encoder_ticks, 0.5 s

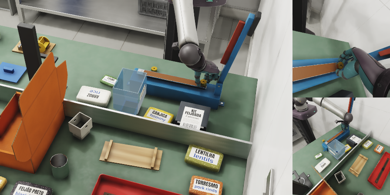R joints 16 72 29 46 1 90 -129, 620 25 924, 0 1 -100, -63 78 1, 29, tips 15 25 125, 24 69 125, 6 69 125, -10 40 66, -22 39 59. Torso joints 742. Base. Camera 1840 -242 2055, -70 2 -71, 0 100 4
2230,2864,2375,2576,2064,3067,577,29,15,25,125,24,69,125,6,69,125,-10,40,66,-22,39,59,742,0,0,2048

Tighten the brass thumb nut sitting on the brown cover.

2168,2915,2368,2463,1985,3206,426,29,15,24,125,24,69,126,6,69,125,-10,40,66,-21,39,59,742,0,0,2048
